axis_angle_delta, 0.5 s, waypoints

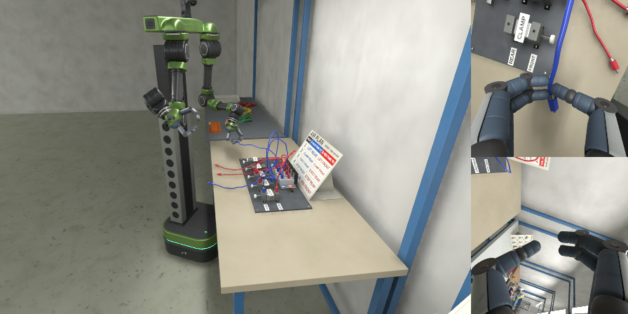R 403 -612 461, 97 18 -16, 8 42 91, 24, tips 0 -21 130, 12 20 130, -12 20 131. L 351 21 135, 34 -15 -93, -76 -63 -18, 1, tips 0 10 129, 12 -8 131, -12 -7 130. Base. Camera 956 -1629 804, -32 86 -40, 94 35 0

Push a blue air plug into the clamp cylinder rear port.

right position: 0.0 0.0 0.0; rotation: -0.85 -0.48 -0.20 0.1; gripper: 2.4; thumb: 0.0 0.0 -0.1; index: 0.0 0.0 0.0; middle: 0.0 0.0 0.0
left position: 3.7 3.2 5.9; rotation: -0.56 -0.82 0.12 24.4; gripper: 0.0; thumb: 0.0 -1.4 -1.0; index: 0.0 1.1 -0.7; middle: 0.0 1.1 -0.6
base: 0.0 0.0 0.0
